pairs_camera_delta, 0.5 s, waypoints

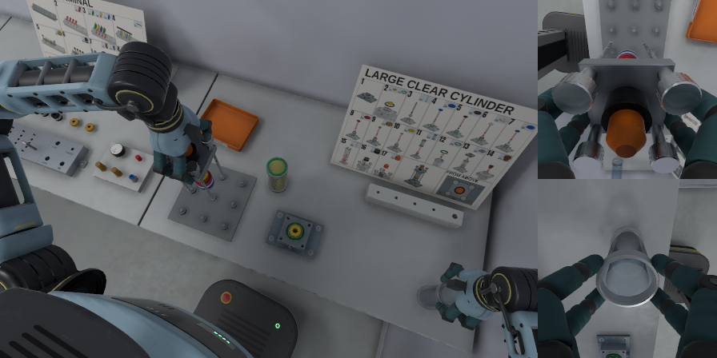R 386 246 674, 5 37 93, -35 88 -33, 41, tips 19 -28 130, 19 29 131, -19 29 131, -19 -29 131. L -149 -43 608, 5 37 93, 35 -88 34, 69, tips 18 42 131, 19 -43 131, -19 -43 131, -19 42 131. Base. Camera 886, -5 -38 -93

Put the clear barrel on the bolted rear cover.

R: position x=-60 y=-45 z=-32 rotation rx=-0.1 ry=-0.1 rz=+0.0 grip=-15 thumb thumb_x=+0 thumb_y=+13 thumb_z=-3 index index_x=+0 index_y=-22 index_z=-7 middle middle_x=+0 middle_y=-21 middle_z=-6 ring ring_x=+0 ring_y=+23 ring_z=-7 | L: position x=+0 y=-1 z=-3 rotation rx=+0.1 ry=+0.0 rz=+0.0 grip=-15 thumb thumb_x=+0 thumb_y=-32 thumb_z=-7 index index_x=+0 index_y=+49 index_z=-16 middle middle_x=+0 middle_y=+49 middle_z=-16 ring ring_x=+0 ring_y=-48 ring_z=-16 | base forward=+0 left=+0 turn_left=+0.0
